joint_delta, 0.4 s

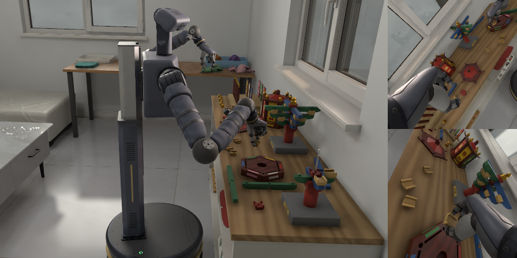R joints 21 54 -24 129 56 -73 -7, 452 -213 98, 16 -12 -98, 63 78 0, 16, tips 15 24 124, 15 66 125, 6 44 66, -10 41 58, -21 40 53. L joints 101 104 -66 121 115 -84 -11, 339 399 331, -1 0 -100, -83 56 0, 21, tips 15 -22 124, 15 -72 125, 7 -44 74, -10 -40 66, -22 -39 59. Torso joints 618. Base. Camera -74 -1596 694, 16 92 -35, 99 -16 3

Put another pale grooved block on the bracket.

R438596630466537511565485t500510498i501490497m500500498r499501499l500501499 L500500500500500500500499t500501500i500500500m500500500r500500500l500500500 B500500500
